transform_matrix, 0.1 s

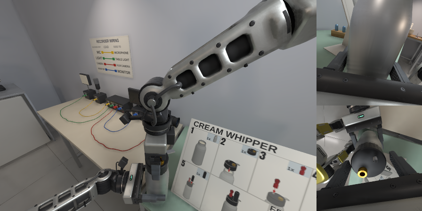R 335 -32 208, 0 0 -100, 99 -17 0, 88. L 331 -48 80, -15 -99 1, -99 15 0, 78. Base. Camera 131 -11 499, 88 -11 -47, -12 -99 0
right matrix: 0.171 0.985 -0.002 0.335 0.985 -0.171 -0.001 -0.032 -0.001 -0.002 -1.000 0.208; gripper: 0.088
left matrix: -0.002 -0.989 -0.150 0.331 0.009 0.150 -0.989 -0.048 1.000 -0.003 0.009 0.080; gripper: 0.078
base: 0.000 0.000 0.000

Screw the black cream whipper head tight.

right matrix: 0.111 0.994 -0.002 0.334 0.994 -0.111 -0.001 -0.032 -0.001 -0.002 -1.000 0.218
left matrix: 0.001 -0.989 -0.150 0.331 0.007 0.150 -0.989 -0.048 1.000 0.000 0.008 0.080; gripper: 0.068
